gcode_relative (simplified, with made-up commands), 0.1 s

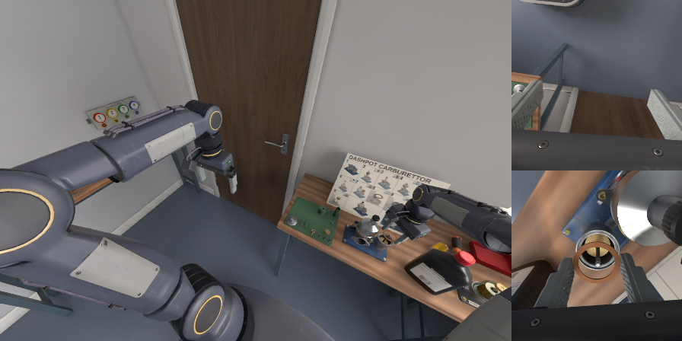R 558 -293 117, 0 0 -100, 76 65 0, 48. L 331 314 338, 0 0 -100, 0 100 0, 110. Base. Camera 47 37 742, 66 32 -68, 44 -90 0

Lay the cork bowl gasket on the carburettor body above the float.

T1 G91 G1 X0.8 Y-0.2 Z-8.4 A0.4 B-0.2 C0.0 S46.3
